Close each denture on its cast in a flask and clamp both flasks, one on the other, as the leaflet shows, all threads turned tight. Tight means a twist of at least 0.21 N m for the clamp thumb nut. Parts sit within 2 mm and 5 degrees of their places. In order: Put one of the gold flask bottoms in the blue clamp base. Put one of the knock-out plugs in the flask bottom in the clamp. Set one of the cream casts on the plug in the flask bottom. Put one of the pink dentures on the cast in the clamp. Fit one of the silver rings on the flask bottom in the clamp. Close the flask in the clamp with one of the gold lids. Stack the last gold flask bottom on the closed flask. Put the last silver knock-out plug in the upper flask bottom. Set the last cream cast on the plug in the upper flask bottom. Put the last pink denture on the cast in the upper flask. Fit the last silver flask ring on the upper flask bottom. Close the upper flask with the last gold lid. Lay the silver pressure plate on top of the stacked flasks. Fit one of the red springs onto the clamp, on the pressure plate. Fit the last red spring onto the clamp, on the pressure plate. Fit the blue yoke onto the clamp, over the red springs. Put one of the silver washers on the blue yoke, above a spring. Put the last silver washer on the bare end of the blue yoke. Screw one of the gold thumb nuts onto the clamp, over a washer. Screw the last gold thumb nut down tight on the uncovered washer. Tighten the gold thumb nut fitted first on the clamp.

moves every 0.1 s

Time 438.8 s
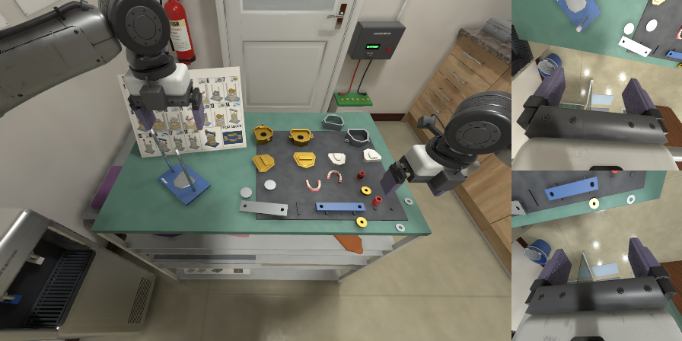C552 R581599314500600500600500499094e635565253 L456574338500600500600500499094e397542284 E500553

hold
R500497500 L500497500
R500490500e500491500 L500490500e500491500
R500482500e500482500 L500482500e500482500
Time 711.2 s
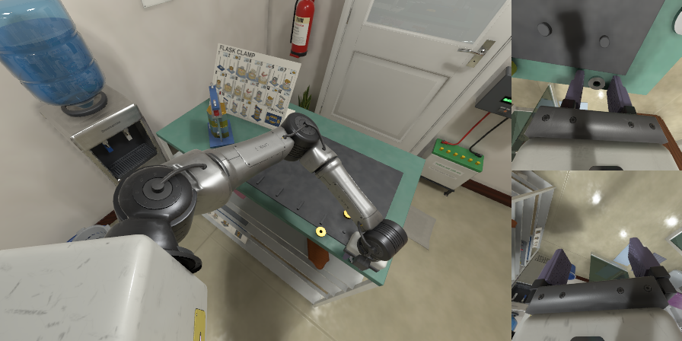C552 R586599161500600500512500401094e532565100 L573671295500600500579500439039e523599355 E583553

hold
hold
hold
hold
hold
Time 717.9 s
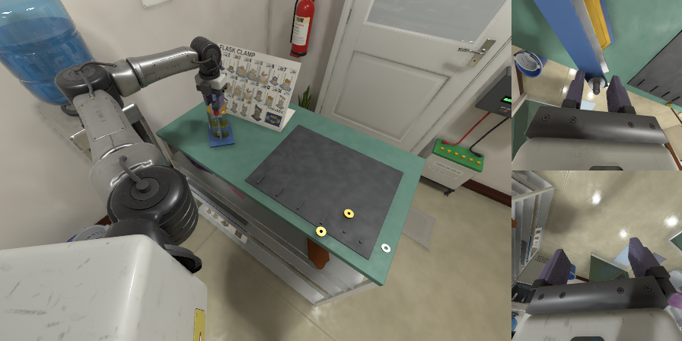C552 R586599161500600500512500401094e532565100 L459620422500600500593500464038e402571363 E583553

L500493500
L502486499500500500503
L511481491500498500500e501499501
L523481481500495500500
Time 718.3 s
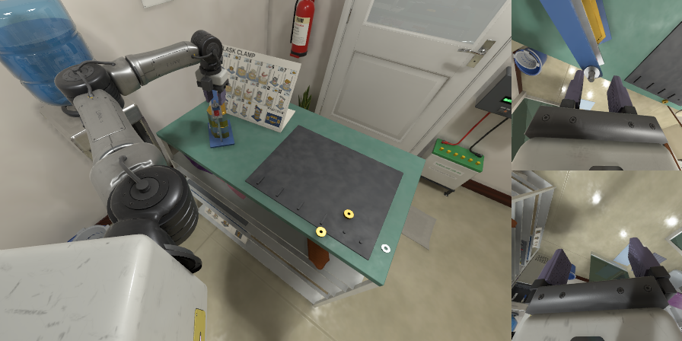C552 R586600161500600500512500401094e532565100 L463614419500600500594500466041e402571363 E583553

L535490471500493500500
L543499465499491500500
L547503462499490500500e515502511
L548505461500490500500e520504514
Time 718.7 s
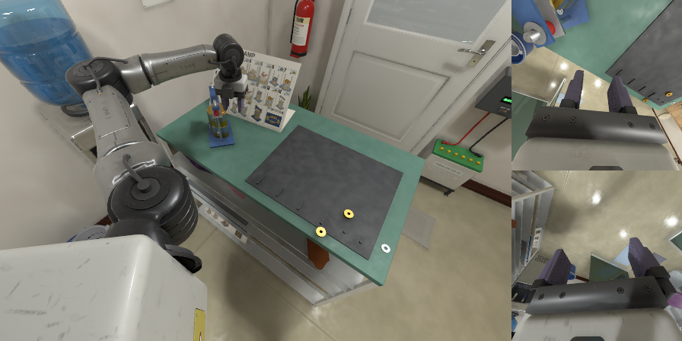C552 R586599161500600500512500401094e532564100 L481613404500600500598500479041e407569367 E583553

L548506460500490500500e525503516
L549506460500490500500e528499517
L548508460499490500500e532502518
L548507460499490499500e537503518
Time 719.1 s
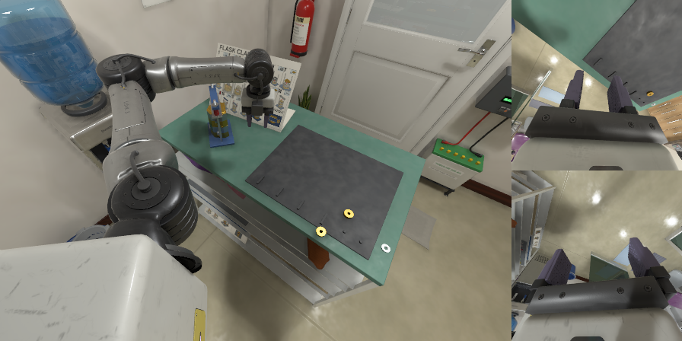C552 R586599161500600500512500401094e532565100 L499615388499600500600501492041e419571374 E583553

L548508460499490499500e543504518
L548510460500490500500
L548511461500490500500
L547513461500490500500
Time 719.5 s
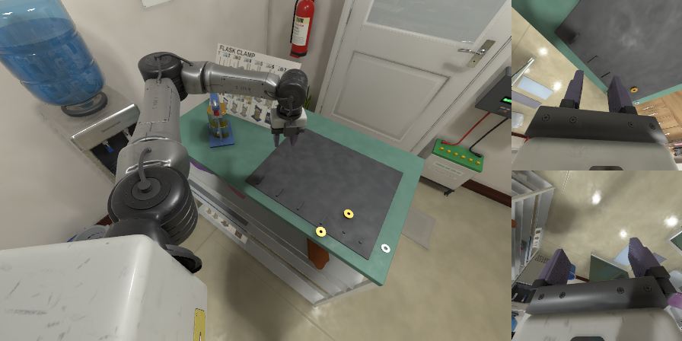C552 R586600161500600500512500401094e532565100 L523621369499600500600501509041e439572381 E583553

L547513461500490499500
L547514461500491499500
L546515462499491500500
L546516462499490500500
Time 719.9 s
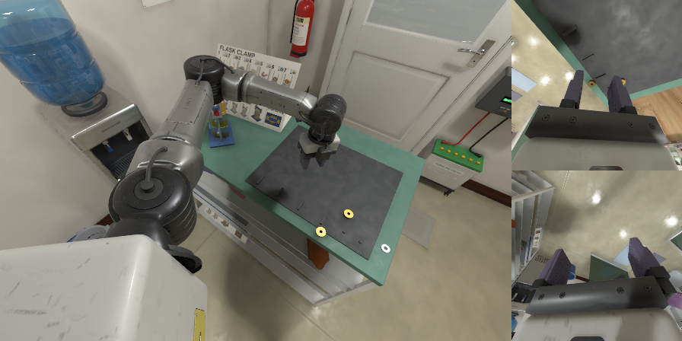C552 R586600161500600500512500401094e532565100 L543627352499600500597501524041e465575384 E583553

L546517462500490499500
L546519462500491499500
L545520462500491500500
L545520462500491500500e557509480
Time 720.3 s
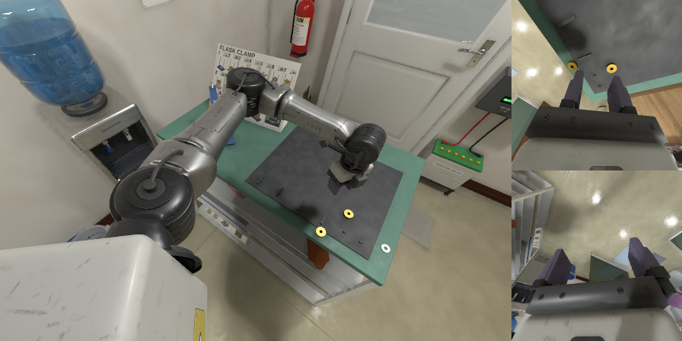C552 R586599161500600500512500401094e532565100 L563635335499600500593501537041e490581379 E583553

L545521463500491499500
L546521464500490499500
L545522464500490500500
L543521464500491500500
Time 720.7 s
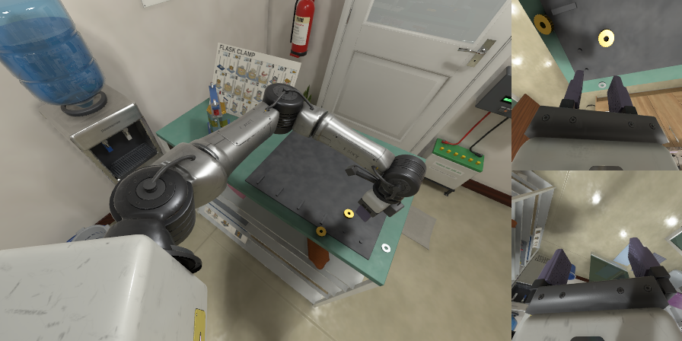C552 R586599161500600500512500401094e532564100 L580643321499600500587501549041e513585367 E583553

L540521466500492499500
L538521470500493499500
L533522474500493499500
L527522478500494499500
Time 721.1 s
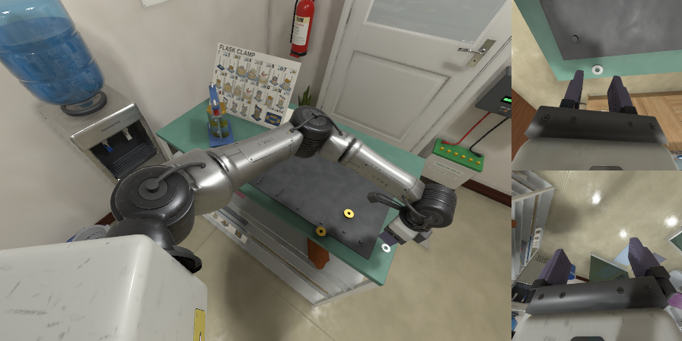C552 R586599161500600500512500401094e532564100 L596652307500600500581501559041e529591351 E583553

L517520487
L507516496501499500500
L501509502
hold
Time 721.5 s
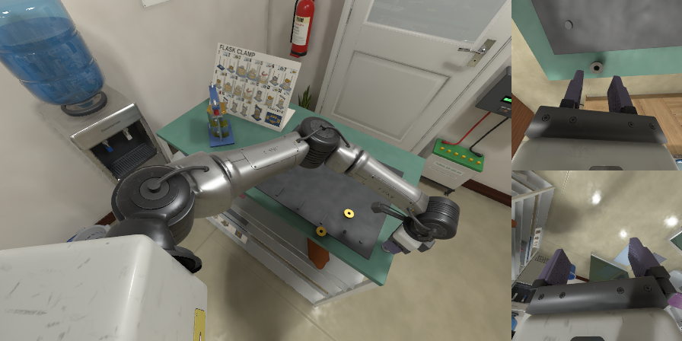C552 R586599161500600500512500401094e532564100 L600659303499600500579500561041e533595345 E583553

L501500501
hold
L500500500
hold
hold
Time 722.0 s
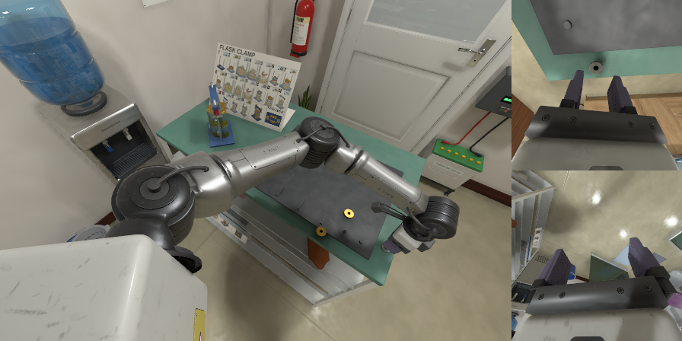C552 R586599161500600500512500401094e532564100 L601659304500600500579500561041e533595345 E583553

L500506499
L500512499
L500519499
L500522499
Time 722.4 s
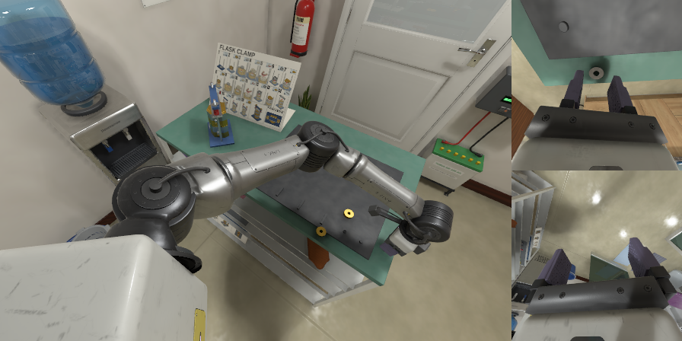C552 R586599161500600500512500401094e532564100 L601665303499600500579500561041e533597344 E583553

L500520499
L500515500
L500508500
hold
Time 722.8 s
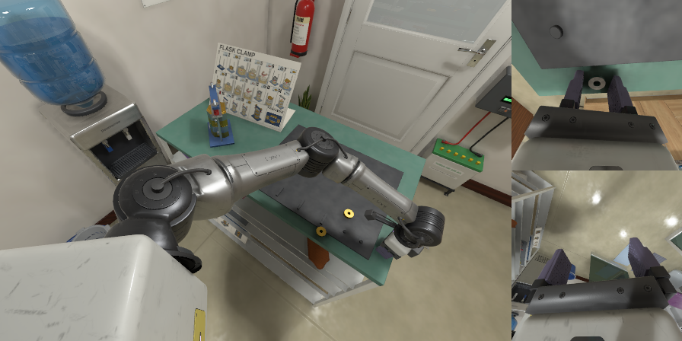C552 R586599161500600500512500401094e532564100 L601670303500600500579500561041e533601342 E583553

hold
L500500500499500500460
hold
hold
hold
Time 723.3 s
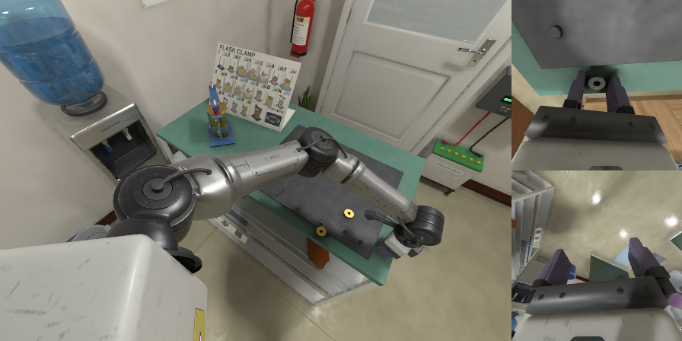C552 R586599161500600500512500401094e532564100 L601670303500600500579501561032e533601343 E583553

hold
hold
hold
hold
L500493500
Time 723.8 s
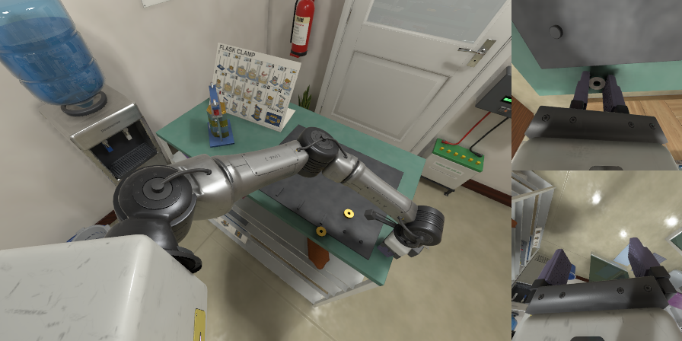C552 R586599161500600500512500401094e532564100 L601670303500600500579501561024e533601343 E583553

L499484501
L496472506
L490464512500501500500
L480463520500502500500
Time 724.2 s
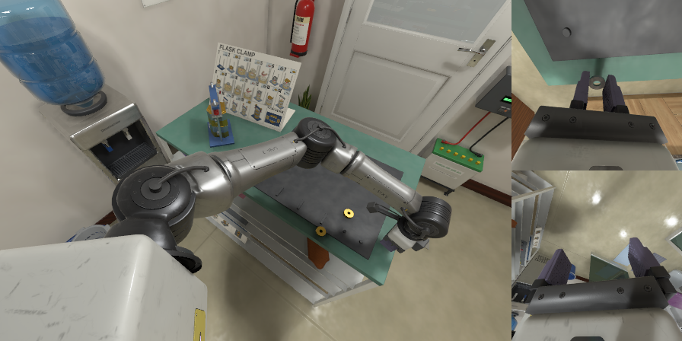C552 R586599161500600500512500401094e532564100 L599662305500600500579500561024e531595348 E583553

L471467528500503500500
L465472534500503501500
L462476538500504501500
L459478541500504501500e457482535
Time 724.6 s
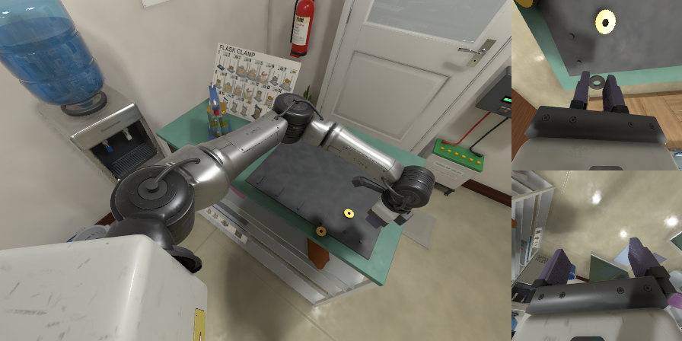C552 R586599161500600500512500401094e532564100 L585647319500600500582500557024e517588364 E583553

L458480542500504501500
L457481542500504500500
L457481543500504500500
L457481543500504501500
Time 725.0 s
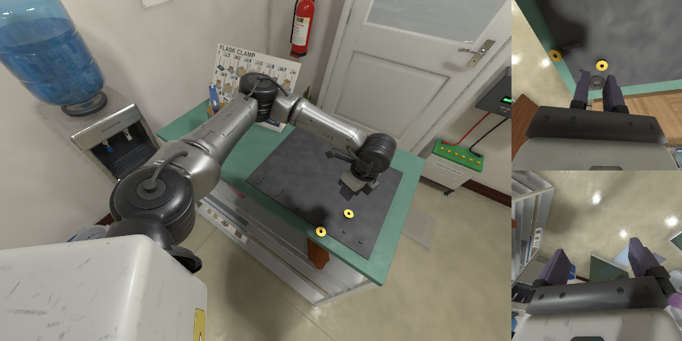C552 R586599161500600500512500401094e532565100 L566638337501600500586499552024e495582377 E583553

L457481543500504501500
L457482543500505501500
L457483543500505501500
L457484543500504500500
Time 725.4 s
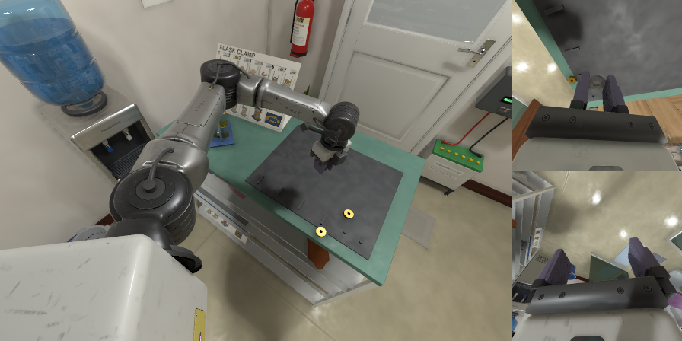C552 R586599161500600500512500401094e532565100 L548630356500600500589500546024e471577383 E583553

L457484543500504500500
L457485543500504500500
L457486543500504501500
L456487544500504501500e453494494
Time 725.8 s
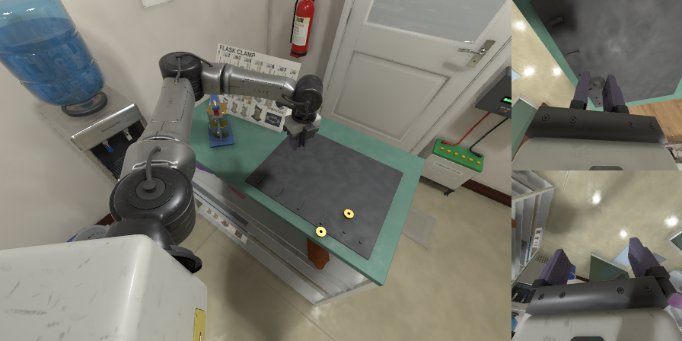C552 R586599161500600500512500401094e532565100 L529624375500600500592500540024e448572383 E583553

L456488544500504500500e456496491
L456489543500504500500e460498490
L456490543501504500500
L457491544501505500500
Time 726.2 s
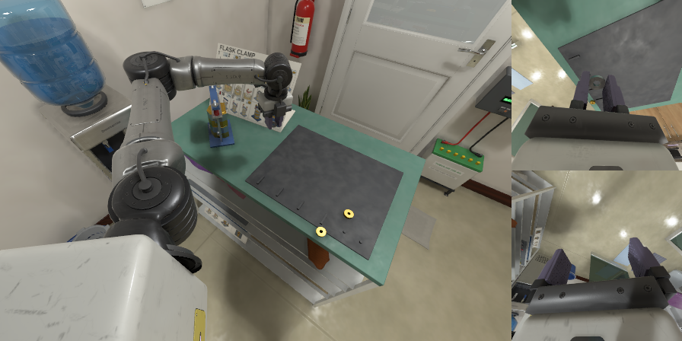C552 R586599161500600500512500401094e532565100 L510619394500600500594500534024e430571379 E583553

L456491544500505501500
L456492544500504501500e477498490
L456493544501504500500e480502491
L456494544501504500500
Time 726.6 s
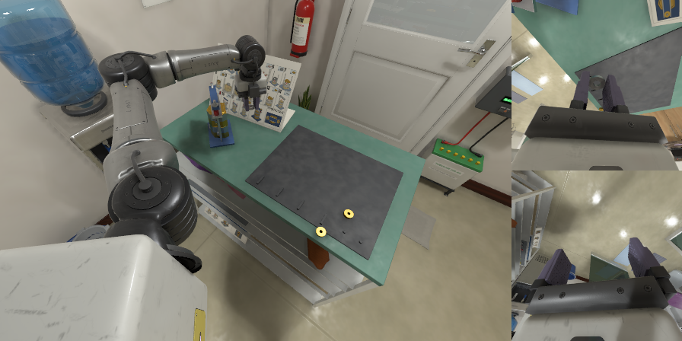C552 R586599161500600500512500401094e532565100 L491615413500600500596500528024e419570374 E583553

L456495544500504500500
L456494545500504500500
L457494544501505501500e499499499
L458495542501505501500e503500501
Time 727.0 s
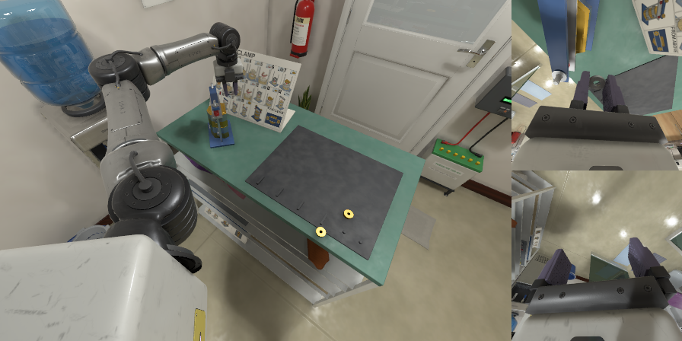C552 R586599161500600500512500401094e532565100 L472613432500600499598500521024e416569373 E583553

L460496540501504500500e506501503
L464496537501503500500e510500505
L470499532501503501500e514500507
L479502522
